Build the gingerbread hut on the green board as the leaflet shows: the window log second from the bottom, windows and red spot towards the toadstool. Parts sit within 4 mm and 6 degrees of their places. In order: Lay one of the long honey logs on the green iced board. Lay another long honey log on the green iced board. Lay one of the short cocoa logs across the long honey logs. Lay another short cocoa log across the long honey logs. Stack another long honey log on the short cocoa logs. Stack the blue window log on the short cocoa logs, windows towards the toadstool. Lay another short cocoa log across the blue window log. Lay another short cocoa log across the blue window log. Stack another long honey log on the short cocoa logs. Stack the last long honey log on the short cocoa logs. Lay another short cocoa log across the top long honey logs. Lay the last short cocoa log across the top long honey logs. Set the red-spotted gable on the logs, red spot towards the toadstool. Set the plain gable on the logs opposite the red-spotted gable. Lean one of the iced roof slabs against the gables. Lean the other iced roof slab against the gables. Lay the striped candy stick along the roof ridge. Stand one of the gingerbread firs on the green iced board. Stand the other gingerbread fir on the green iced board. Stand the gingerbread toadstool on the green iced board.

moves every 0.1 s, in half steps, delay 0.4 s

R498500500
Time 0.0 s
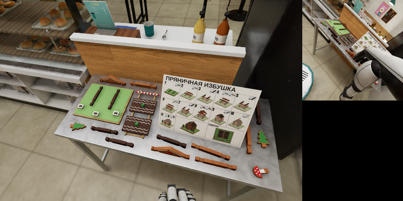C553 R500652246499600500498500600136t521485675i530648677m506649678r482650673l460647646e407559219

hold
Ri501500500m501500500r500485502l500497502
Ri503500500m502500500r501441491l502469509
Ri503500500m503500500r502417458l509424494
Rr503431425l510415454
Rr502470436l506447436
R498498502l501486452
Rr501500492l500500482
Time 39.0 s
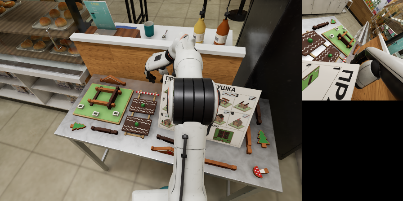C553 R498674413505599516404501528026t521543676i533590678m509590678r486557594l469556585e516577302

R610508470496500496500
R606508471498500496500
R608510469498500496500
R604510467498500496500
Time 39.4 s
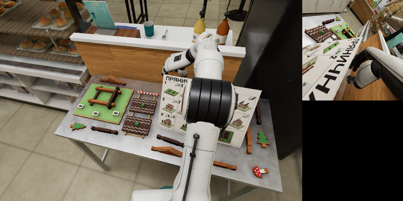C553 R522675410507599515404502527026t521543676i533590678m509590678r486557594l469556585e524577301

R606512465498500494500
R604510467
R606512467498500496500
R604514465498500496500
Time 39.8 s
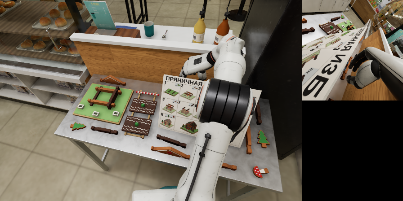C553 R546677403509599514404505527026t521543676i533590678m509590678r486557594l469556585e532579300

R604512465498500496500
R604512465498500496500
R603514463498500496500
R603514463498500496500
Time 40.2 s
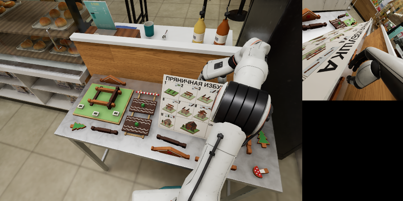C553 R569680396511598514404507527026t521543676i533590678m509590678r486557594l469556585e542582299

R603514461
R599514461
R599514463
R597514463
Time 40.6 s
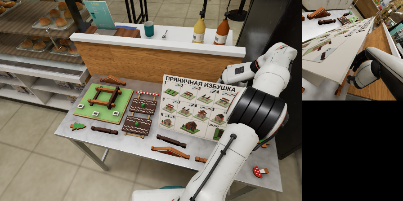C553 R591683389512598513404508526026t521543676i533590678m509590678r486557594l469556585e552588299

R590520465
R572524471
R552528479
R530526488500500496500
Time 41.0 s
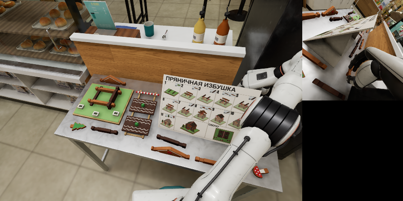C553 R614686381512598513404509526026t521543676i533590678m509590678r486557594l469556585e563598299

R514526494
R504520498
R498510500
hold
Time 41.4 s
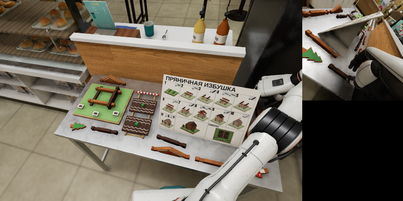C553 R628692375512598513404509526026t521543676i533590678m509590678r486557594l469556585e573610299

hold
hold
hold
hold
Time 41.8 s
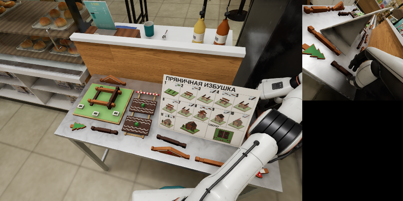C553 R630696375513598513404510527026t521543676i533590678m509590678r486557594l469556585e574613299

R496498498
hold
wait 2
R496504494
R496512492498502500500
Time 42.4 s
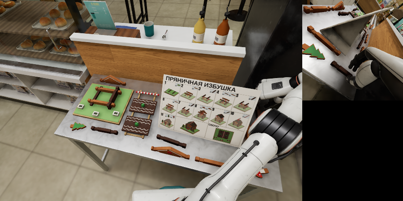C553 R629696375514598513404510527026t521543676i533590678m509590678r486557594l469556585e574612299

R498524494
R498534498t500502500i500498500m500498500
R498530498t500504500i500496500m500496500
R498518500t500504500i500496500m500496500
R498506498t500504500i500496500m500496500
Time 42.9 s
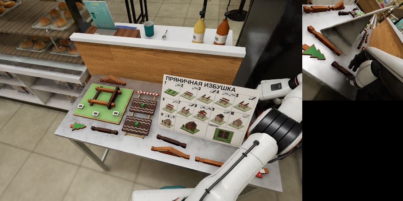C553 R629698374514598512404510527026t521543676i533590678m509590678r486557594l469556585e574612299

Rt500504500i500496500m500497500
Rt500502500i500499500m500499500l501500499
R498498498t500506498i500497499m500497499r500500497l501500497
R498494498t501511497i499495498m500495498r500500496l501500496
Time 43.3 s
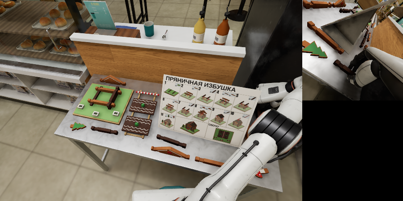C553 R629704374514598512404510527018t522546676i533586678m509586678r486557594l469556585e575614299

R496478500t501512496i499494498m500494497r500500496
R492456502t501511497i499494498m499494497r500500496l501501496
R474440510r500500496
R452432521r500501496l501501497
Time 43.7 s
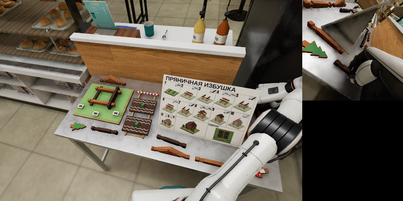C553 R629704374514598512404510527013t522550676i534584678m509584678r486557592l470556583e575614299

R430438533m500494498r500501496l500501497
R415448541
R407460545i499494498r499501496l500501497
R405466547
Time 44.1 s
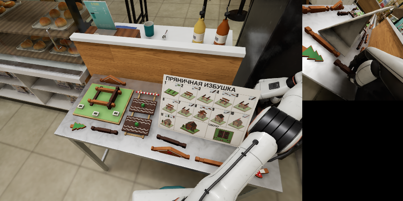C553 R626695376514598512404510527011t522551676i534584678m508583677r486557587l470557578e573610299

R405472545r499501497l500501497
R405474543
R399476541r500502498
R399480539
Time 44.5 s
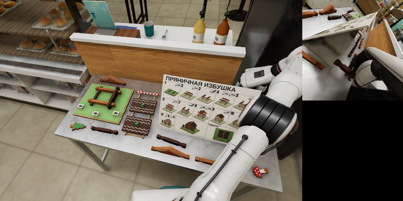C553 R607684385515598512404511527011t522551676i534584677m509583677r486558582l470558575e562598300

R398484535
R398486533
R394488533
R396490531
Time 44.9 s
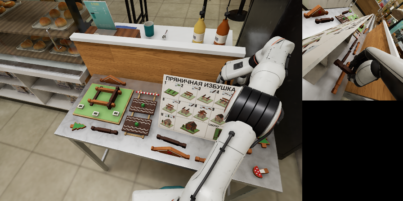C553 R586680395515598511404511527011t522551676i534584677m509583677r486559580l469559572e552590302

R396492529
R394492529
R394494527502500502500
R396496525
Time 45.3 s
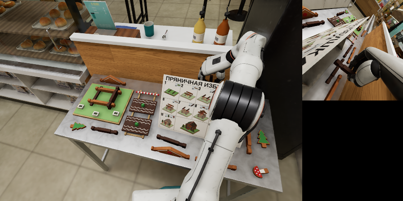C553 R564678403515598511404511527011t522551676i534584677m509583677r486560580l469559572e541585303

R394496525
R394498523
R394500523
R396500521
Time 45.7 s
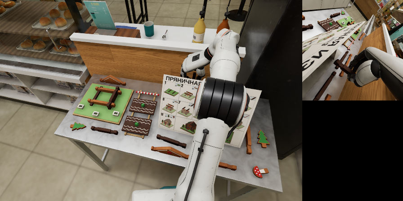C553 R541677410515598511405511528011t522551676i534584677m509583677r486560580l469559572e532582304

R396500519
R392500519
R392500519
R396500515
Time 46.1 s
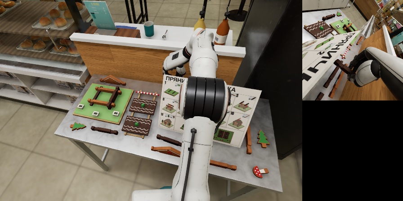C553 R518677415515598511405511528011t522551676i534584677m509583677r486560580l469559572e523581306

R394500513
R392500513
R392502509502500502500
R396504507
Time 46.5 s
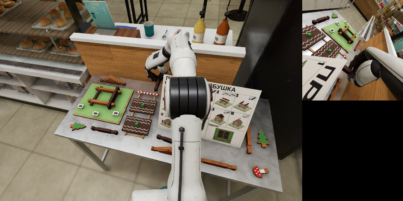C553 R494677420515598511405511528011t522551676i534584677m509583677r486560580l469559572e514582308

R396502505
R392502501
R394504497
R394504495
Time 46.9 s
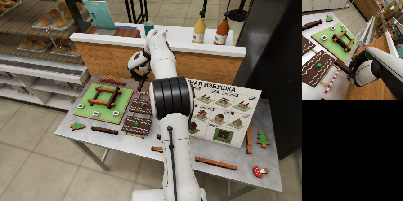C553 R471678422515598511405511528011t522551676i534584677m509583677r486560580l469559572e505585311

R394504491502502502500
R394504489
R394504485
R396504485
